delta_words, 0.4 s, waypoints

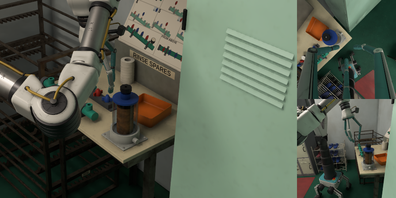R -96 694 1261, 20 98 7, -51 17 -84, 55, tips 0 -34 200, 29 17 199, -29 17 199. Base. Camera 951, 2 50 86, 100 -5 0

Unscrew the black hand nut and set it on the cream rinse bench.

R right 23 up 4 away 68 tipnear 8 cw 18 tipleft 12 open 1t500500500i500500500m500500500 B500500500
